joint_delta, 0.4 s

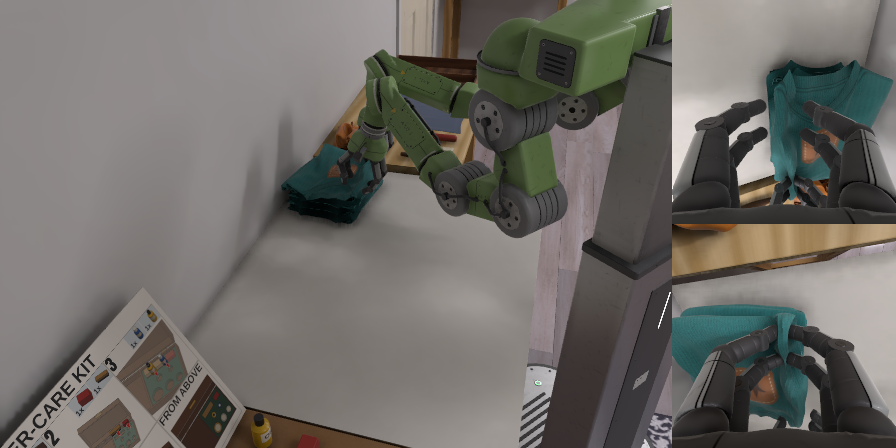R joints -27 48 20 36 140 121 -46, 634 98 95, 8 8 -99, -85 -52 -11, 4, tips 18 -11 145, 18 8 144, -18 8 144, -18 -7 144. L joints -3 -22 83 55 37 -129 -103, 534 217 106, 24 14 -96, 82 50 28, 40, tips 18 28 146, 18 -28 147, -18 -28 146, -18 28 146. Torso joints 643. Base. Camera -579 984 916, 70 -43 -57, -56 -83 -5

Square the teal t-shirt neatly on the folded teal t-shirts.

R500500500500500500500496t500530481i500460470m500461471r500539471 L508520521466533466516502t500501500i500498500m500498500r500501500 B500500500
